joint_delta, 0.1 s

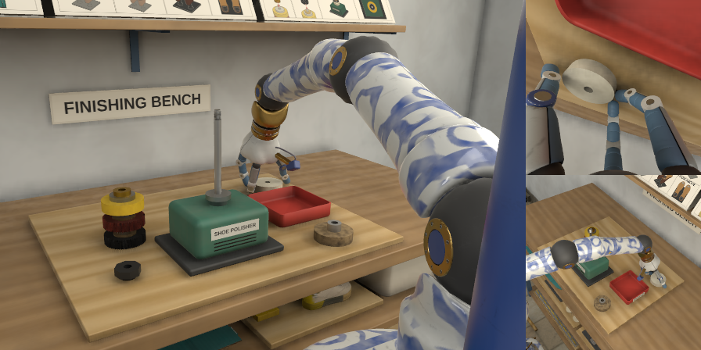R joints 21 65 22 46 -21 47 -89, 782 -157 30, 41 -4 -91, 10 100 0, 59, tips 0 -88 145, 10 6 146, -11 6 147. Torso joints 460. Base. Camera -166 352 393, 83 -47 -30, -49 -87 2

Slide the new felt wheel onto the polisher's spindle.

R500500500500500500500496t500507501i500500501m501500500 B500500500
